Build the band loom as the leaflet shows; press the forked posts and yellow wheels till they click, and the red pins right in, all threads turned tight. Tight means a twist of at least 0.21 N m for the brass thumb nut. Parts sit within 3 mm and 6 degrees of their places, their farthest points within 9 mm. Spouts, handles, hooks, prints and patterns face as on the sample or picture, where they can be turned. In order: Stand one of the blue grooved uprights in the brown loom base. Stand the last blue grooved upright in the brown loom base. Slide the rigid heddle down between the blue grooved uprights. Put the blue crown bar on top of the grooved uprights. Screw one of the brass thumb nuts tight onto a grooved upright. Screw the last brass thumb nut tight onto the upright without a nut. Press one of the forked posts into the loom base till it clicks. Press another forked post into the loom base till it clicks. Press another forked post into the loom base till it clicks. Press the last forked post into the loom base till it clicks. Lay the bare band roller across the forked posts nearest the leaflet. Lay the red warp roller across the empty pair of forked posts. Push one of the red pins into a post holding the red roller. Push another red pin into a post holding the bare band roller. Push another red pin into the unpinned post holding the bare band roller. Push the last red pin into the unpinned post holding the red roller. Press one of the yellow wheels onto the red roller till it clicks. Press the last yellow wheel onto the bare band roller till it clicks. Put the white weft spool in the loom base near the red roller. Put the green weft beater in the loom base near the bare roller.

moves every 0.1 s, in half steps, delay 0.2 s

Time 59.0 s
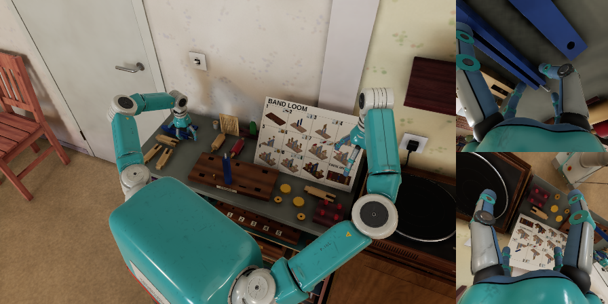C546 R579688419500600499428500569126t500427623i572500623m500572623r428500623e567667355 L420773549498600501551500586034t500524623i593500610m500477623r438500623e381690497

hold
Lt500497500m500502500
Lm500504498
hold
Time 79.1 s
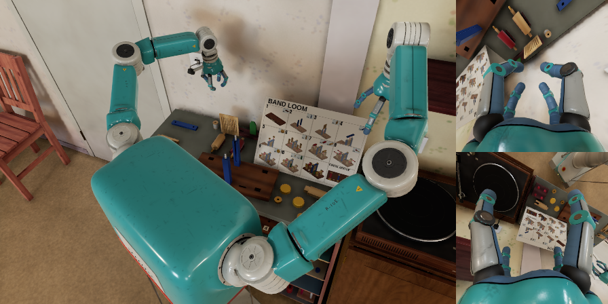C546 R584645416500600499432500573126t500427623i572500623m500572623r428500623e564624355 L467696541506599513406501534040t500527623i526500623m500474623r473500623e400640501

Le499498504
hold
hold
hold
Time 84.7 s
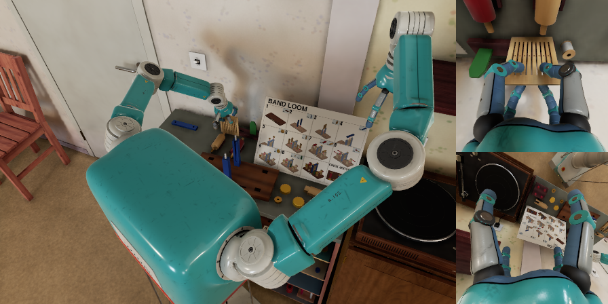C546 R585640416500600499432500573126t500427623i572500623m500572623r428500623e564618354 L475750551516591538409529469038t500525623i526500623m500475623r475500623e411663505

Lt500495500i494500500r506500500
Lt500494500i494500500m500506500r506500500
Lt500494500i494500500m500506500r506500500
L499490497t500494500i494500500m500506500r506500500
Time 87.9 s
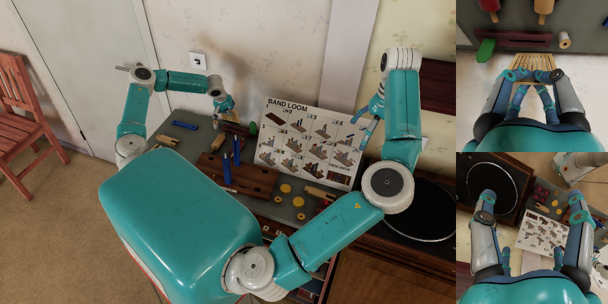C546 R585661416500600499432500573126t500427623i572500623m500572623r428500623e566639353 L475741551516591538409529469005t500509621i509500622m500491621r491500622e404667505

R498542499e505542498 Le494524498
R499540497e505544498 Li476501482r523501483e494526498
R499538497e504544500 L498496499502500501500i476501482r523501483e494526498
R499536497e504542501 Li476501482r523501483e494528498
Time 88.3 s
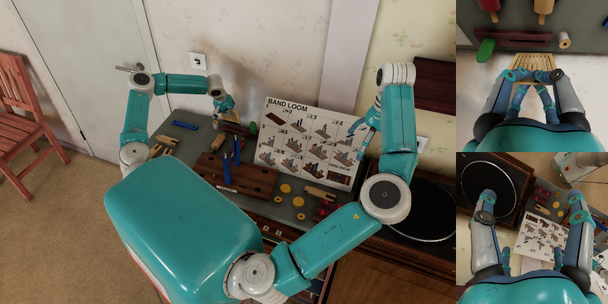C546 R585671416500600499432500573126t500427623i572500623m500572623r428500623e567648353 L475741551516591538409529469005t500509621i509500622m500491621r491500622e402672505

R496534499e502540501 Li476501482r523501483e494530500
R496530499e501540503 Li476501482r523501483e494528498
R499528497e504536501 Li476501482m500521485r523501483e496524499
R499524497e504530500 Li476502482r523502483e498522499
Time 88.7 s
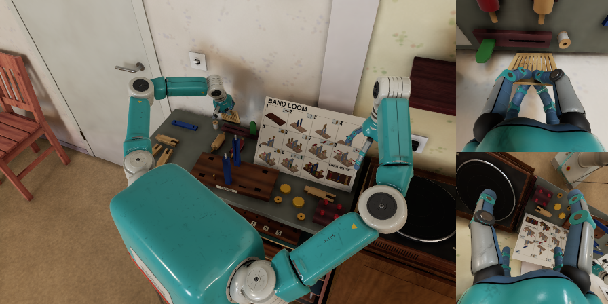C546 R585680416500600499432500573126t500427623i572500623m500572623r428500623e568657353 L475741551516591538409529469005t500509621i509500622m500491621r491500622e401678505

R499520497e504524500 Li476502482r523502483e498518499
R498518499e504522500 L498500499i476502482r523502483e500516500
R498516499e503518499 Li476502482r523502483e500512500
R499512497e503514499 Li476502482r523502483
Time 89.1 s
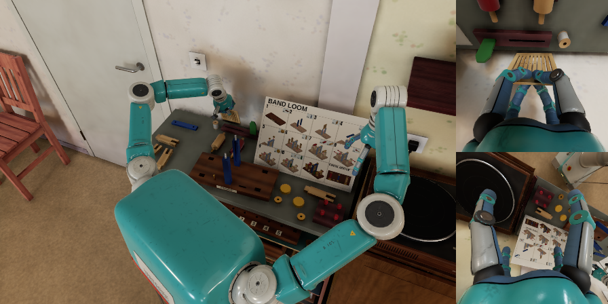C546 R585686416500600499432500573126t500427623i572500623m500572623r428500623e568664353 L475741551516591538409529469005t500509621i509500622m500491621r491500622e400683504

R499506497 Li476502482r523502483
Li476502482r523502483
Li476502482r523502483
Li476502482r523502483
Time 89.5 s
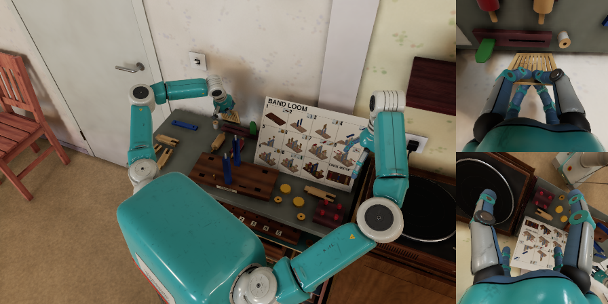C546 R585689416500600499432500573126t500427623i572500623m500572623r428500623e569667353 L475741551516591538409529469005t500509621i509500622m500491621r491500622e400685504

R498498499 Li476502482r523502483
Li476502482r523502483
L499496497500498500500i476502482r523502483
L498484484495488496500i476502482m500521486r523502483
L496466466490474494500i476502482r523502483
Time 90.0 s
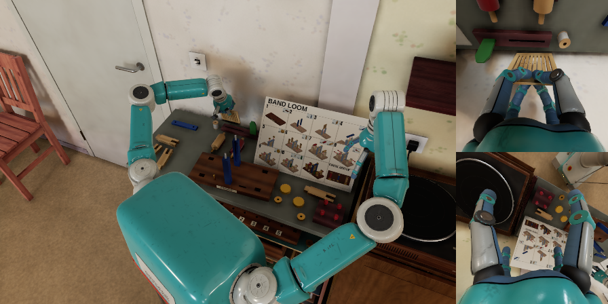C546 R584689416500600499432500573126t500427623i572500623m500572623r428500623e569667353 L475741551516591538409529469005t500509621i509500622m500491621r491500622e400685504

L494446446482458491500i476502482r523502483
L494432429479446487500i476502482r523502483
R499498497 L495426416477438487500i476502482r523502483
L494424407475432488500i476502482r523502483
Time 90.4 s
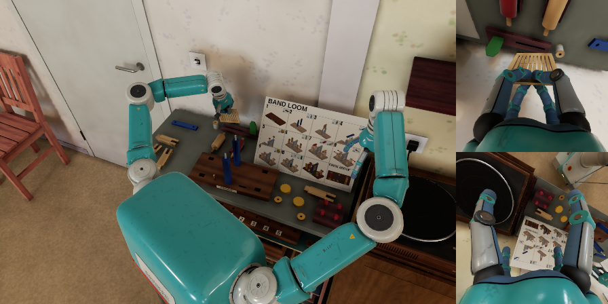C546 R584689416500600499432500573126t500427623i572500623m500572623r428500623e569667353 L475733542513594533422530446005t500509621i509500622m500491621r491500622e399682503

L494428403474428490500i476502482r523502483
L492434400475428492500i476502482r523502483
L492440396476428495500i476502482r523502483
L492446391477426497500i476502482r523502483e511464483
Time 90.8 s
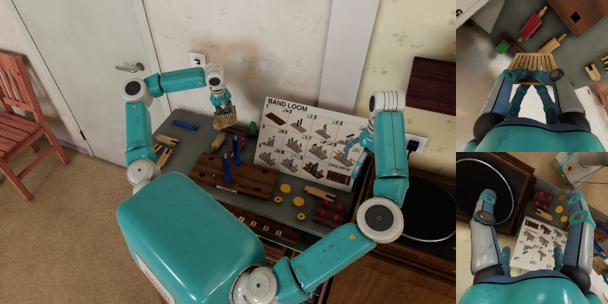C546 R585689416500600499432500573126t500427623i572500623m500572623r428500623e569667353 L474717521508598520462522410005t500509621i509500622m500491621r491500622e399676501

L493456394480428501500i476502482r523503483e511464483
L493464398482434502500i476503482r523503483e512470486
L494474413484444502500i476503482r523503483
L494484433488456502500i476503482r523503483
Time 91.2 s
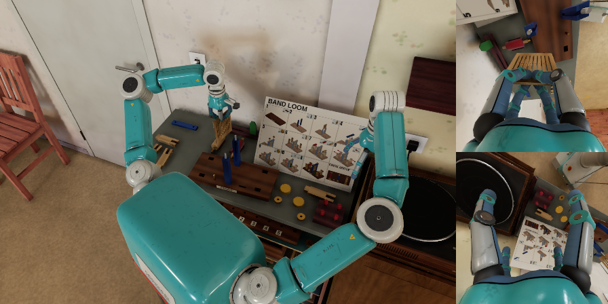C546 R585689416500600499432500573126t500427623i572500623m500572623r428500623e569667353 L473708501503600509508509401005t500509621i509500622m500491621r491500622e401668498

L497492460493474501500i476503482r523503483
L498494484497490501500i476503482r523503483
Li476503481r523503483
Li476503481r523503483
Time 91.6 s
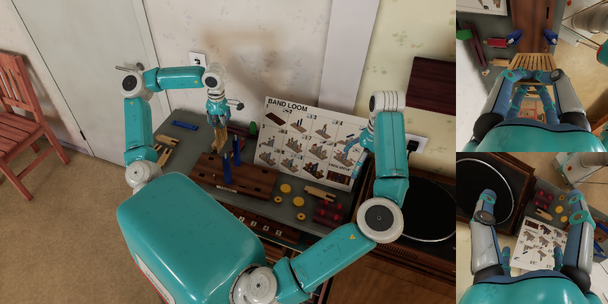C546 R585689416500600499432500573126t500427623i572500623m500572623r428500623e569667353 L472704486500600500540500408005t500509621i509500622m500491621r491500622e402665496

L500498500i476503482r523503483
L509500495i476503482r523503483
L520500488504502500500i476503482r523503483
L530500484509502499500i475503481r523503483
L533502481509502499500i475503481r523503483
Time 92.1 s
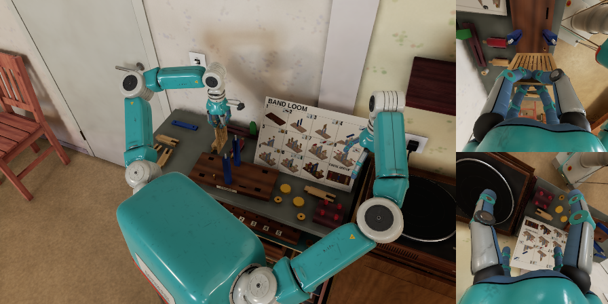C546 R584689416500600499432500573126t500427623i572500623m500572623r428500623e569667353 L473704485500600500540500408005t500509621i509500622m500491621r491500622e403664496

L525504486507502499500i475503481r523503483
L512504492i475503481r523503483
L503506497i475503481r523503483
L501508498i475503481r523503483
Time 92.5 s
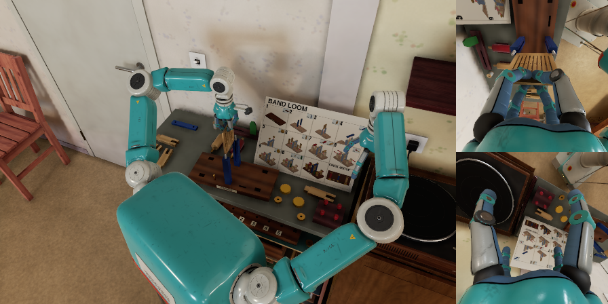C546 R585689416500600499432500573126t500427623i572500623m500572623r428500623e569667353 L479705482500600505539505408005t500509621i509500622m500491621r491500622e410663495

L499506497i475503481r523503483
L499504497i475503481r523503483
Li475503482m500520487r523503483
L498498499i475503482r523503483
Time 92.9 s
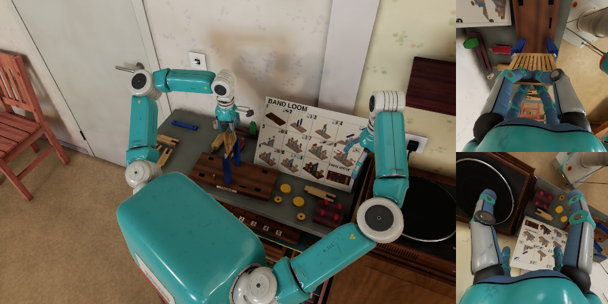C546 R585689416500600499432500573126t500427623i572500623m500572623r428500623e569667353 L480707482500600506538506408005t500509621i509500622m500491621r491500622e411663495

L498498499502500501500i475503481r523503483
Li475503481r523503483
Li475503481r523503483
L498514499i475503481r523503483
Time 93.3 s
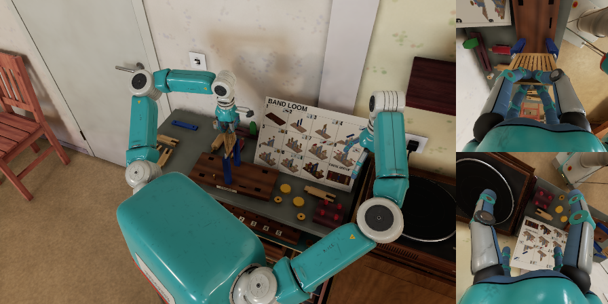C546 R585689416500600499432500573126t500427623i572500623m500572623r428500623e569667353 L480708482500600506538506408005t500509621i509500622m500491621r491500622e411664495

L496536499i475503481r523503483e496508505
L496558499i475503481r523503483e497514507
L499572497i475503481r523503483e499522513
L498578499i475503481r523503483e503524514
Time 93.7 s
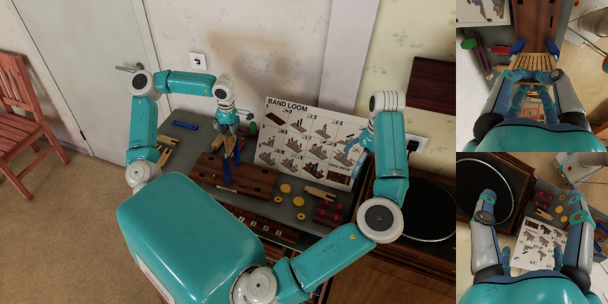C546 R585689416500600499432500573126t500427623i572500623m500572623r428500623e569667353 L480712482500600507538507408005t500509621i509500622m500491621r491500622e411664496

L498574499t500483489i475503481r523503483
L499560497i475503481r523503483
L499544497i475503481r523503483
L499528497t500484489i475503481r523503483
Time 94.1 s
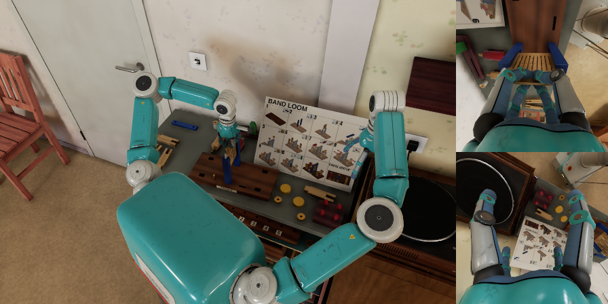C546 R584689416500600499432500573126t500427623i572500623m500572623r428500623e569667353 L480729482500600507538507408005t500509621i509500622m500491621r491500622e412669499

L498514499i475503481r524503483
L498504499498500499500i475503481r523503483
Li475503481r523504483
Li475503481r523504483
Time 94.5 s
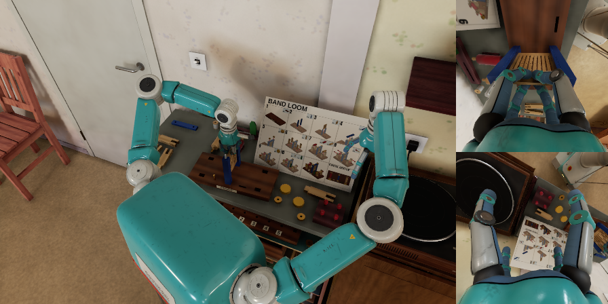C546 R585689416500600499432500573126t500427623i572500623m500572623r428500623e569667353 L480736482500600507538507408005t500509621i509500622m500491621r491500622e413672500

L499498497i475503481r523504483
Lt500486490i478502484m500517489r520502486
L498496499t500494496i490501494m500508496r509502495
Lt500501500i501500500m500499500r499500500
Lt500502500i502500500m500498500r498500500
L499496497t500503500i503500500m500497500r497500500
